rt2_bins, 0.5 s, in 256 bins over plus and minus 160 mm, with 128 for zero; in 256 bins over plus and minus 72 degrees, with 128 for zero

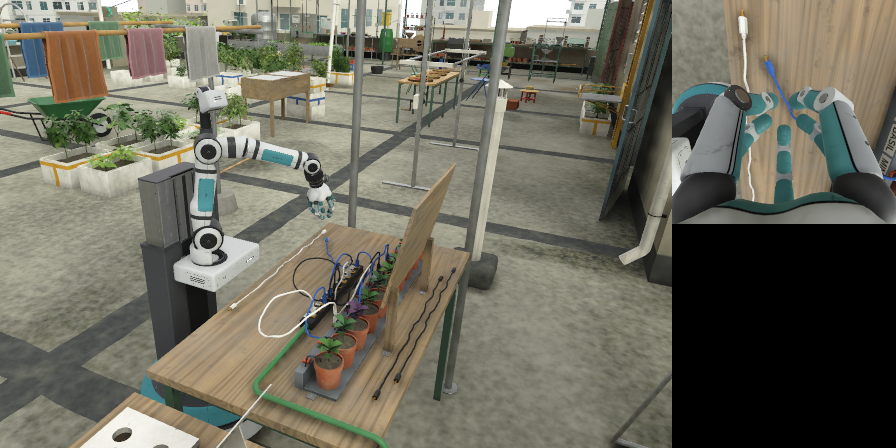R 407 355 162, 11 29 -95, 65 -75 -16, 30, tips 0 -24 147, 22 -7 146, 14 19 146, -13 18 146, -22 -7 146. Base. Camera 1269 -1428 983, -38 83 -40, 91 42 3

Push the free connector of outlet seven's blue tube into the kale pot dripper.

0 130 146 53 112 148 108 205 128 128 128 128 128 128 128 128 128 128 128 128 128 128 128 128 128 128
